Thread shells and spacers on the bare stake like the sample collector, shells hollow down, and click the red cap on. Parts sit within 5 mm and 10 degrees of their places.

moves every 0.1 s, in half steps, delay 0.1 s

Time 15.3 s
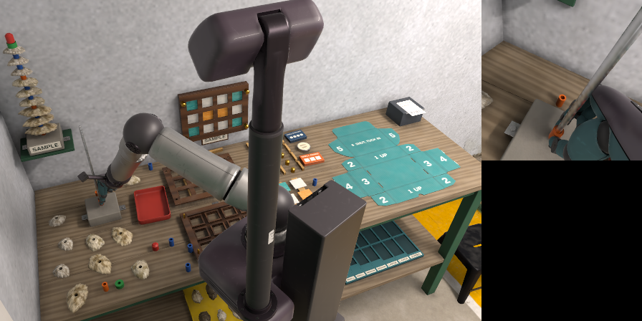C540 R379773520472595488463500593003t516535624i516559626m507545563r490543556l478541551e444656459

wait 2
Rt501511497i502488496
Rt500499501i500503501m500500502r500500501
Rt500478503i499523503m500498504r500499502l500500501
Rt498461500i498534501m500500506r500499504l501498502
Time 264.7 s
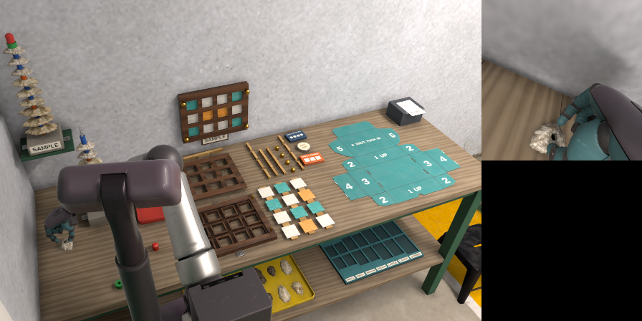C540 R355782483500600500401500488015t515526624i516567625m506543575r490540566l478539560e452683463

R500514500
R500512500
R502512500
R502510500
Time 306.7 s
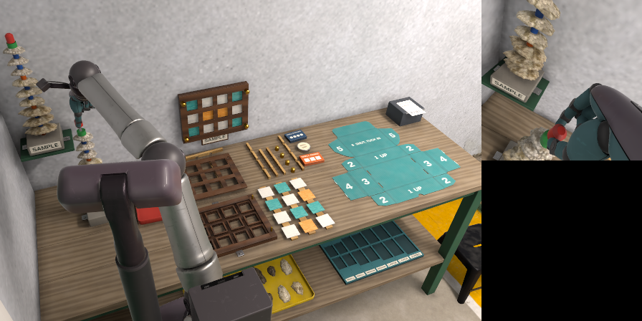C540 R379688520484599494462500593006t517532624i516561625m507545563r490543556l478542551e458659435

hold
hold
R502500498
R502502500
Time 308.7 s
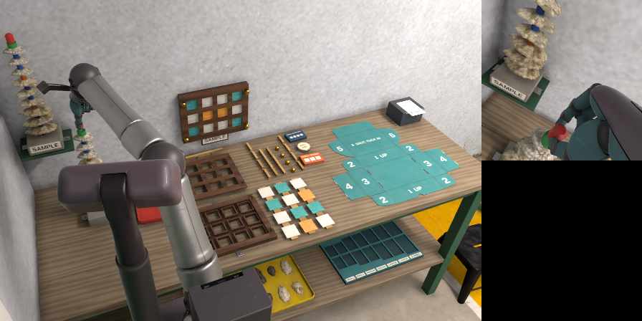C540 R378691520484599494462500593006t516532624i516562625m507545563r490543556l478542551e458659434

Rt500499500i501500500
R504498497t500498500i501502500
Rt500496500i500504500
Rt500492500i500506500m500499503r500498502l500499502
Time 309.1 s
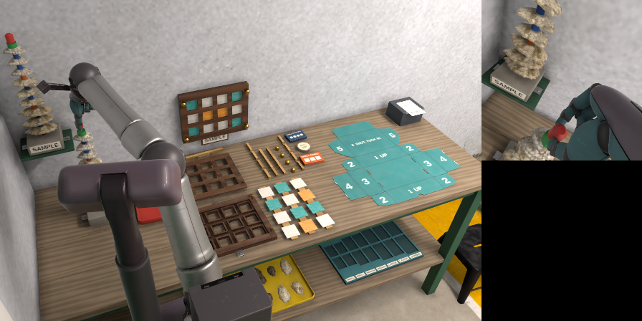C540 R378691520485599493462500593010t516530624i516565626m507545563r490543556l478542551e458659435

Rt499493500i499507500m500498507r500499504l500499503
Ri499504500m500498507r500497504l501498506
Rt499499500i499501500m499499507r500499506l501499503
R504494499m499500505r500500504
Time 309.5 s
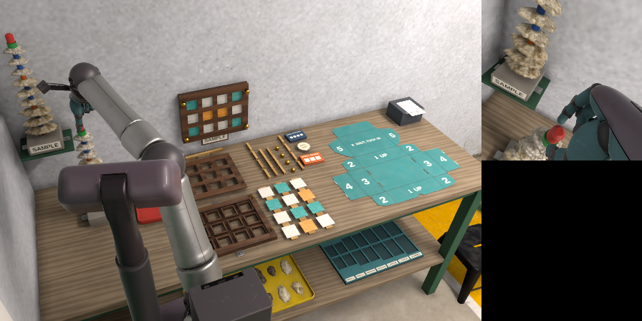C540 R378691520485599493462500593019t515523624i516571626m507543569r490541560l478540555e458659435

R502488498r500500504l500500502
R502478498
R502470498m500501501r500500502
R504468497503500494500r500500502l500500502
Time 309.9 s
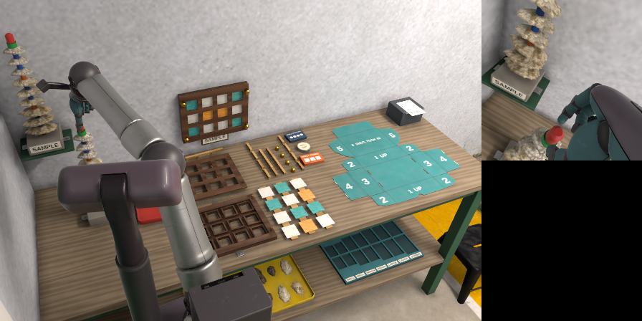C540 R378689520485599493463500593019t515523624i515571626m506543573r490540565l478540557e458659435

R505472495504500486500
R505482495506500485500
Rl501499501
hold
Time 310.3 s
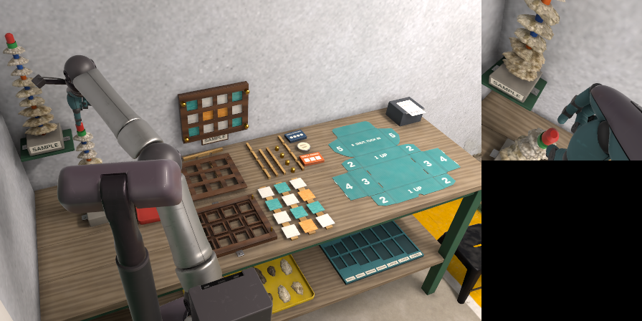C540 R379685519490599495463501593019t515523624i515571626m506544574r490540566l478540559e455660436

hold
hold
Rt500504500i500494499
hold
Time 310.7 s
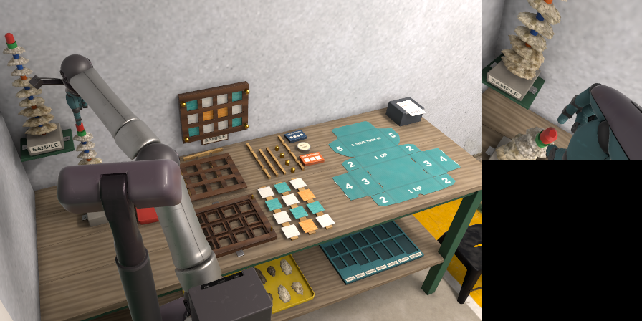C540 R379685519492600496463501593018t515524624i515570626m506544574r490540566l479539560e455660436

Rt500504500i500495500
Rt500503500i500497500
Rt500503500i500497500
Rt500503500i500495500
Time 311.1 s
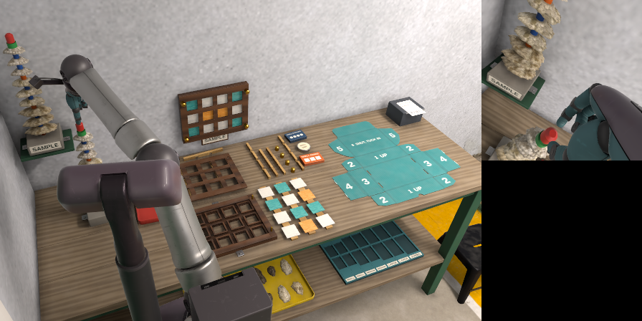C540 R379685519492600496463501593011t515529624i516564625m506544574r490540566l479539560e455660436

Rt500504500
Ri500496500
Rt500504500i501495500
Rt500504500
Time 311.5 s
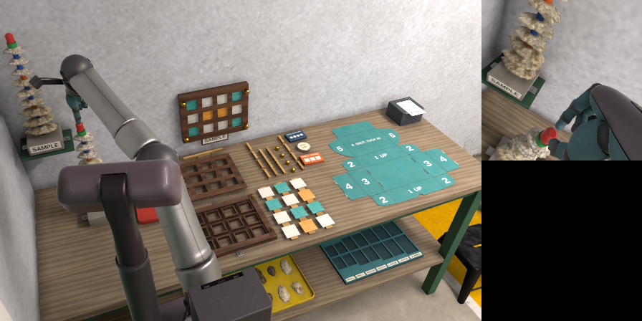C540 R379685519492600496463501593004t515533624i516559625m506544574r490540566l479539560e455660436

Rt500504500i501495500
Rt500504500i500495500
Rt500504500i500495500
Rt500504500i500496500
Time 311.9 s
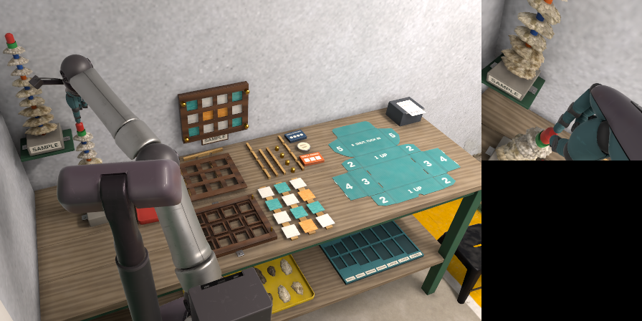C540 R379685519492600496463501593000t515537624i516553626m506544574r490540566l479539560e455660436

Rt499504500
Rt499504500
Rt500503499i501494498
Rt502515494i503483493m500500498r500500498l500500498
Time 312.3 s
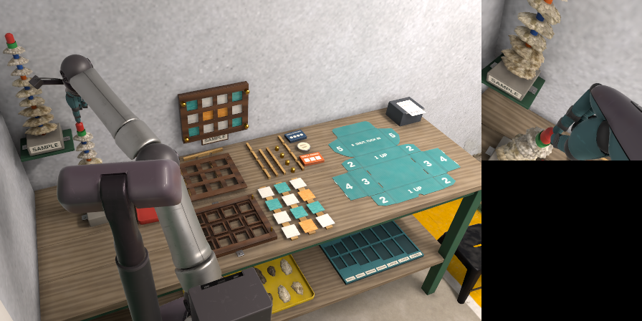C540 R379685519492600496463501593000t515540625i517551626m506544574r490540566l479539560e455660436

Rt501506498i501493498m500500497r500500497l501500497
Rt500504499i499500500m500500497r500500497
Rt500504499i499502500m500500498r500501498l500501498
Rt501506498i501497499l500501500
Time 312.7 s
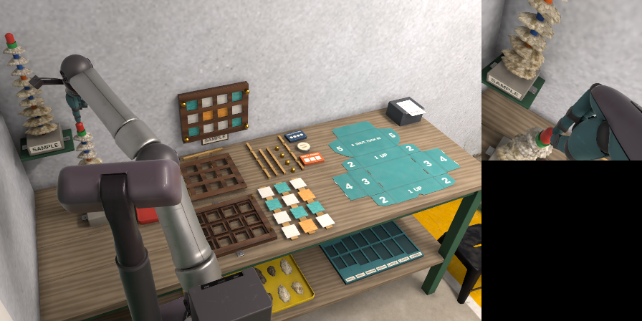C540 R379685519492600496463501593000t514539625i517551626m506544571r490540563l479539557e455660436

Rm500500499r500501498l500501499
R504504499m500500498l500500499
R504508499
R504512499r500500499l500500499
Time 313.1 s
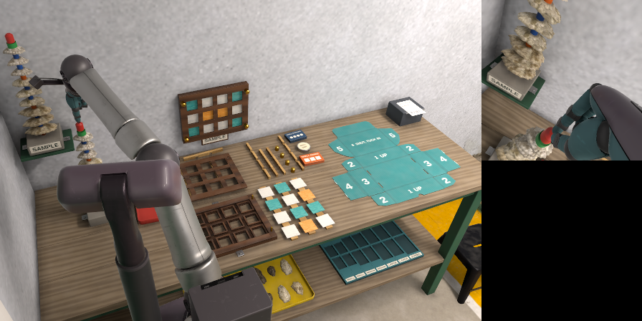C540 R379686519492600496463501593000t515540624i518551626m506544569r490541562l479540556e455660435

R504514499
R502514498
R502516498i500496499
R502514498
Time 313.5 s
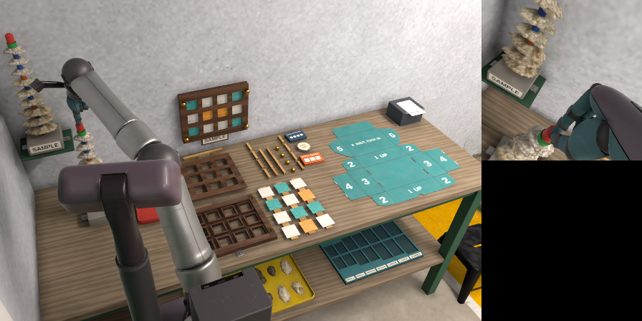C540 R379687519491600496463500593000t515540624i517551626m506544569r490541561l478540555e456660435

R502518498t500504499
R504522499
R504526499i501498499
R504528499t501504498i501499499
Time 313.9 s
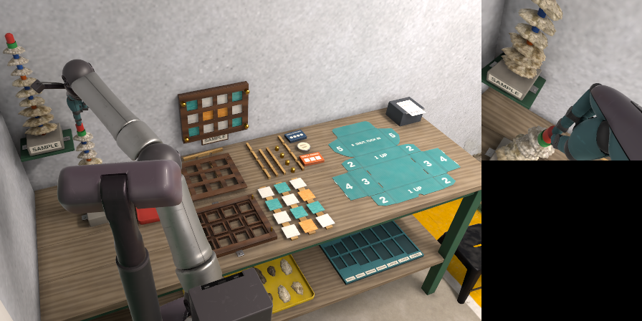C540 R379688519490600497463499593000t514539625i518550625m506544569r490541561l478540555e456659434

R502530498t501502499i500501500m500500501r500500501l500500501
R502532498m500500502r500500502l500499502
R502534496t501504499i500501500
R502536496t500505498l501500501
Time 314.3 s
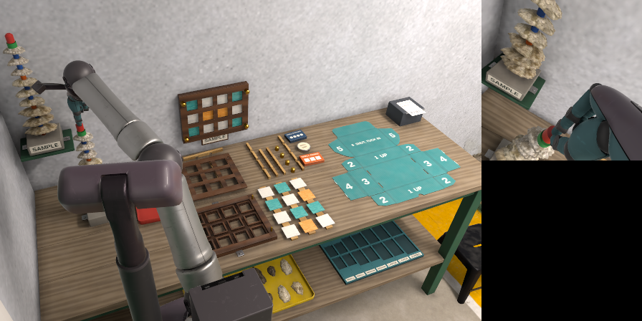C540 R379688520490599498463498593000t515538624i518549625m506544570r490541563l478539557e457659434

hold
R502538496r500500499
R500540496m500500499l500500499
R500542496r500500498
R500544496m500500498l500500499
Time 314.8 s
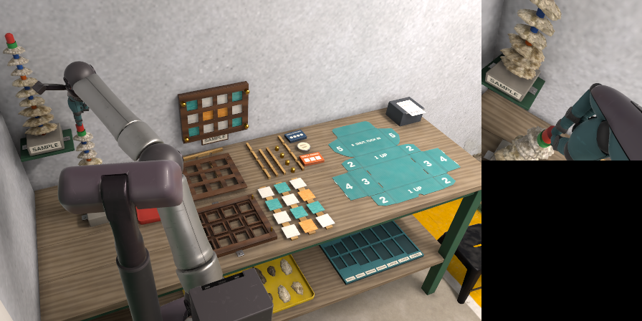C540 R379688520489599499463497593000t514538624i518549625m506544570r490541562l479540556e457659434

R500546496l500500499
R500548496
Ri500501500
R500548496493500493500
hold
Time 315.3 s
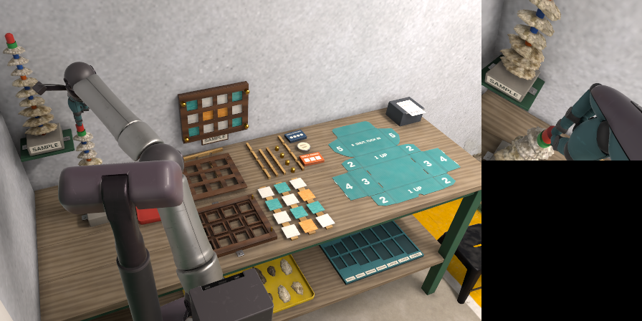C540 R379688520489599499463497593000t514538624i518549625m506544569r490541561l479540555e457659433

R500500502500500500500
hold
hold
Rt500504498i500502500
Ri500503500
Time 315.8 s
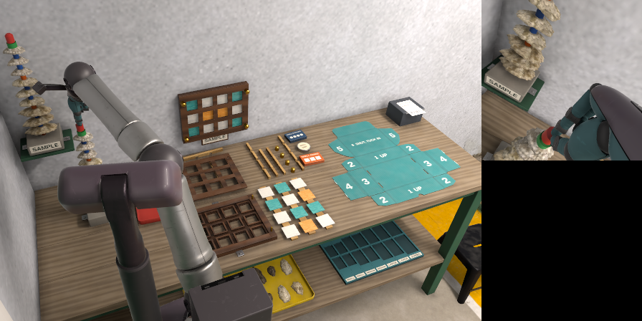C540 R379688520489599499463497593000t514537624i518548624m506544569r490541561l479540555e457659433

Ri500503500
Ri500503500
R502486496i500503500
R504470497i501503500
R514450484t500496500i500510502m500500501
R530436468t500480502i499527504m500500503r500500502l500500502
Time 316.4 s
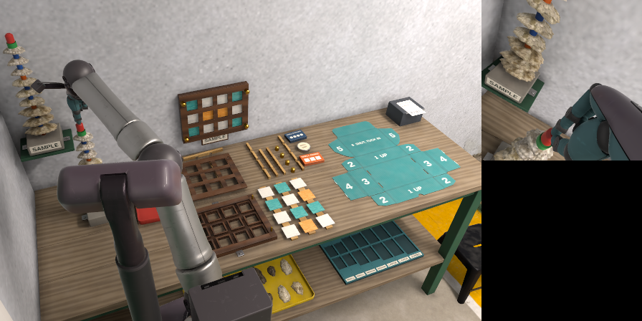C540 R379685520489599499463497593000t514537623i519549625m506544569r490541561l479540555e457659433

R552438440t500469501i499538502m500500505r500498503
R573450416t500472500i497532500m500500505r500498503
R585474402t500484499i497522498r500500502l500500502
R587492398t501495499i498512497r500500502
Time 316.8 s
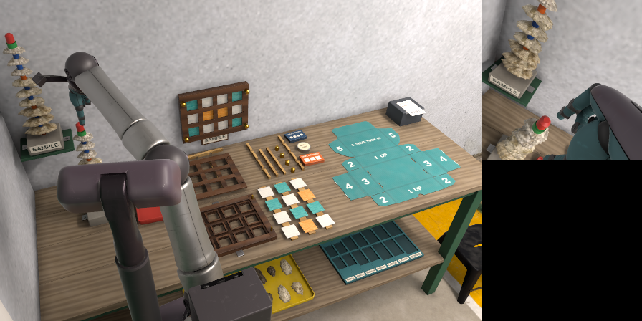C540 R387677509489599499463496593042t514507624i516583629m506544574r491539564l478540557e465653423

R576506411r500501501
R562510427r500501501l501499501
R542510453t500501500i500499498
Ri500497499
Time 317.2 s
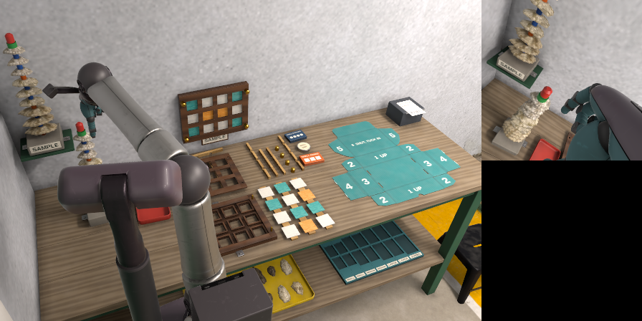C540 R397678497489599499463496593046t515506624i515589626m506544574r491540566l479539559e475649410

R511502489
hold
Ri499499500
Rt500501501
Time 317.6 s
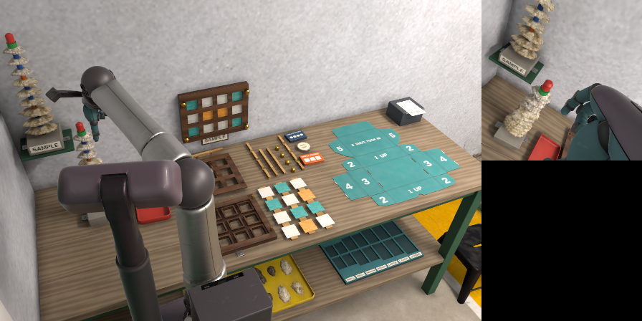C540 R398678496489599499463497593043t515507624i515587625m506544574r491540566l479539559e476649409

Ri500499500
hold
hold
hold
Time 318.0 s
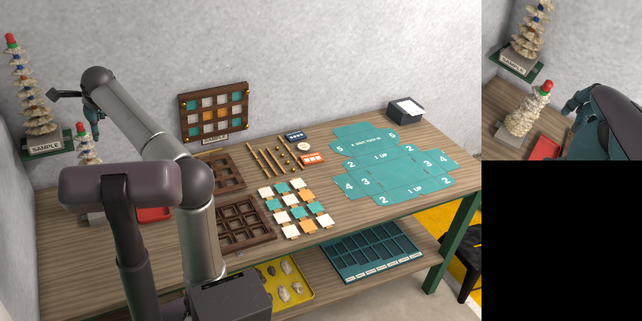C540 R398678496489599499463497593042t515508625i515586625m506544574r491540566l479539559e476649409

hold
hold
hold
hold
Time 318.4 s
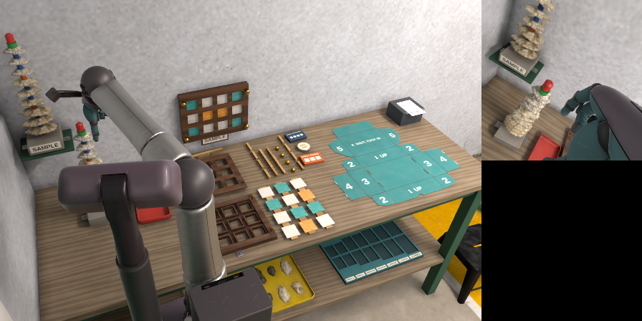C540 R398678496489599499463497593042t515508625i515586625m506544574r491540566l479539559e476649409

done
